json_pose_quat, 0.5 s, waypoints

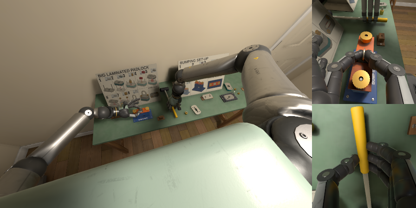R 467 -262 878, -7 4 -100, 2 100 4, 12, tips 0 -16 144, 23 12 146, 0 13 146, -23 14 147. L 482 -8 954, 4 -91 -41, -100 -3 -4, 0, tips 0 7 144, 23 -77 145, 0 -6 146, -23 -78 145. Base. Head -16 58. Camera 121 -20 1599, 50 -15 -85, -28 -96 0
{"right": {"position": [0.467, -0.262, 0.878], "rotation": [0.036, -0.008, -0.999, -0.021], "gripper": 0.012, "thumb": [0.000, -0.016, 0.144], "index": [0.023, 0.012, 0.146], "middle": [0.000, 0.013, 0.146], "ring": [-0.023, 0.014, 0.147]}, "left": {"position": [0.482, -0.008, 0.954], "rotation": [0.366, 0.594, -0.593, 0.402], "gripper": 0.000, "thumb": [0.000, 0.007, 0.144], "index": [0.023, -0.077, 0.145], "middle": [0.000, -0.006, 0.146], "ring": [-0.023, -0.078, 0.145]}, "base": [0.000, 0.000, 0.000], "head": [-0.286, 1.021]}

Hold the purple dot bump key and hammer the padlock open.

{"right": {"position": [0.467, -0.259, 0.878], "rotation": [0.040, -0.013, -0.999, 0.014], "gripper": 0.000, "thumb": [0.000, 0.005, 0.134], "index": [0.023, 0.002, 0.142], "middle": [0.000, 0.002, 0.142], "ring": [-0.023, 0.001, 0.142]}, "left": {"thumb": [0.000, -0.014, 0.131], "middle": [0.000, 0.025, 0.127]}, "head": [-0.284, 1.019]}
